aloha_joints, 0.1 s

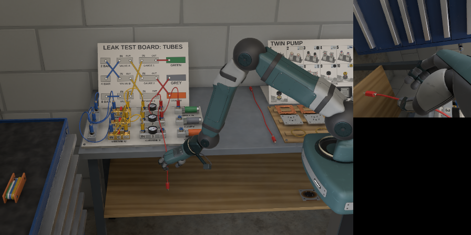R joints 29 57 110 -35 -46, 552 -292 776, 6 -53 -84, 99 10 1, 26, tips 15 26 125, 24 68 126, 6 67 125. Torso joints 661. Base. Camera 627 1034 1797, -6 -85 -52, -100 7 0
[0.512, 0.999, 1.916, -0.611, -0.804, 0.27, 0.015, 0.026, 0.125, 0.024, 0.068, 0.126, 0.006, 0.067, 0.125, 0.661, 0.000, 0.000, 0.000]

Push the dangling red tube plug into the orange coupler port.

[0.511, 1.073, 1.876, -0.647, -0.804, 0.28, 0.015, 0.026, 0.124, 0.024, 0.068, 0.126, 0.006, 0.067, 0.125, 0.661, 0.000, 0.000, 0.000]
